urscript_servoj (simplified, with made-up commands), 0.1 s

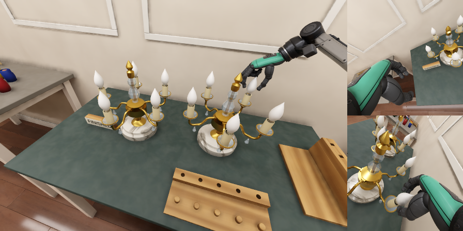R joints 100 61 -76 47 114 -86 -63, 577 -478 249, -1 2 -100, 63 78 1, 41, tips 15 19 124, 24 75 125, 6 75 125, -10 40 66, -21 39 60. L joints 123 61 -74 86 90 -92 14, 535 326 463, 0 0 -100, -98 21 0, 43, tips 15 -18 124, 24 -76 125, 6 -76 125, -10 -40 66, -21 -39 59. Torso joints 219. Base. Head -14 32. Camera 154 -22 518, 73 -21 -65, -24 -97 4
right: servoj([1.7369, 1.0658, -1.3215, 0.8267, 1.9967, -1.4937, -1.1015])
right: rq_move(146)
right: set_thumb([0.015, 0.019, 0.124])
right: set_index([0.024, 0.075, 0.125])
right: set_middle([0.006, 0.075, 0.125])
right: set_ring([-0.010, 0.040, 0.066])
right: set_little([-0.021, 0.039, 0.060])
left: servoj([2.1506, 1.0713, -1.2874, 1.4938, 1.5782, -1.6105, 0.2461])
left: rq_move(140)
left: set_thumb([0.015, -0.018, 0.124])
left: set_index([0.024, -0.076, 0.125])
left: set_middle([0.006, -0.076, 0.125])
left: set_ring([-0.010, -0.040, 0.066])
left: set_little([-0.021, -0.039, 0.059])
set_torso([0.219])
set_base([0.000, 0.000, 0.0000])
set_head([-0.2504, 0.5559])

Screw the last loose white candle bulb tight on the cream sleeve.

right: servoj([1.7368, 1.0726, -1.3219, 0.8385, 1.9943, -1.4868, -1.0885])
right: rq_move(153)
right: set_thumb([0.015, 0.021, 0.124])
right: set_index([0.024, 0.072, 0.125])
right: set_middle([0.006, 0.073, 0.125])
left: servoj([2.1506, 1.0718, -1.2872, 1.4947, 1.5784, -1.6107, 0.2465])
left: set_index([0.024, -0.075, 0.125])
left: set_little([-0.022, -0.039, 0.059])
set_base([0.000, 0.000, 0.0001])
